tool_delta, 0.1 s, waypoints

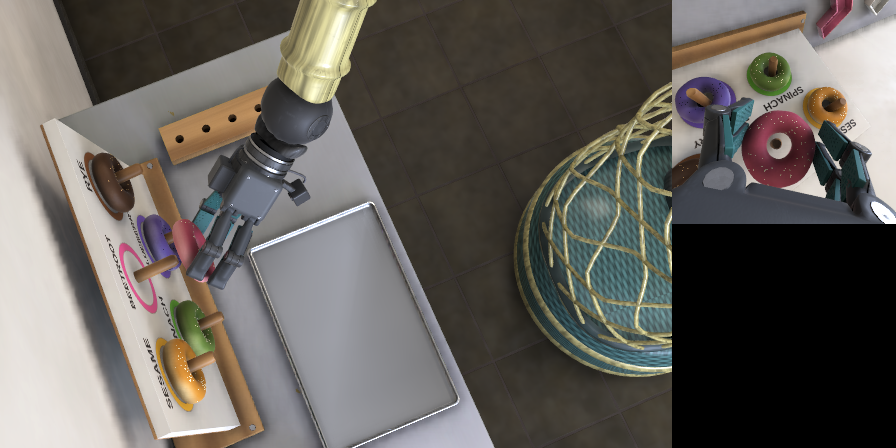R -165 1182 264, -52 54 -66, 15 -70 -69, 84. Camera 1428, 0 97 25, 100 0 0

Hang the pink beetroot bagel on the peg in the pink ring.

R493502509500500500497
